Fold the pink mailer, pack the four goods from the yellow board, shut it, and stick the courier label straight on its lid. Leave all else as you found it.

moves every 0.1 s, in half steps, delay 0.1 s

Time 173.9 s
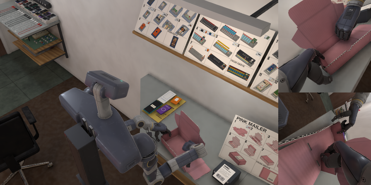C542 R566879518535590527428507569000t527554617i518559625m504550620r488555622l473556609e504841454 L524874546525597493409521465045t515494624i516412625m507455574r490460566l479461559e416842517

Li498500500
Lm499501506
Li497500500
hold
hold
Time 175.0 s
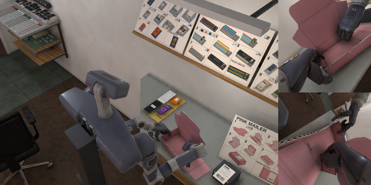C542 R566879518535590527428507569000t527554617i518559625m504550620r488555622l474556609e504841454 L524873546522597491408518464044t515494624i515413625m506458577r490460566l479461559e417842517

R495530498 L507490492510488511500m499500503
L507494492512482516500
R495530498 L508496494512480516500i499500500
L507498497512480516500i500500499m501500500
L505498497511482519500i501500500m500500499
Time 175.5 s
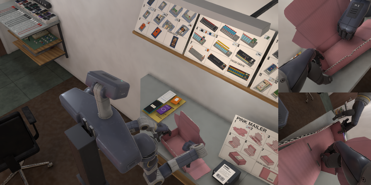C542 R566879518535590528428507569000t527554617i518559625m504550620r488555622l474556609e504841454 L525871544510599501412510453044t515494624i513412625m505458579r490460566l479461559e423843521

L506498499511482519500m501499497
L506498499512480516500m500499496
L506498499509484514500m500498496
L505500502
L504502505
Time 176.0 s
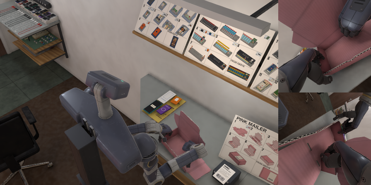C542 R566879518535590528428507569000t528554617i518559625m504550620r488555622l474556609e504841454 L526870543495599511419502441044t515494624i515413626m506457575r490460566l479461559e433842526

L503502505i499499499
L503502507500500500500
L505502506
L505502506i499497500
L505502506i499496500
